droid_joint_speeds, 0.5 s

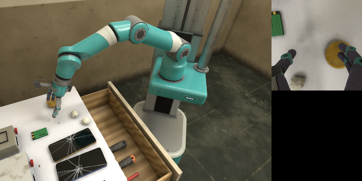R joints 45 56 55 -20 52 85, 479 -443 775, 23 -34 -91, -78 -63 4, 78, tips 0 -46 122, 10 46 123, -10 46 122. Torso joints 395. Camera 931 -46 1350, -74 -12 -66, -23 97 8

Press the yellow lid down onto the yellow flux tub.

[0.05, -0.08, 0.00, -0.02, 0.13, -0.21, 0.26, 0.000, 0.000, 0.000, 0.000, 0.000, 0.000, 0.000, 0.000, 0.000, 0.001]
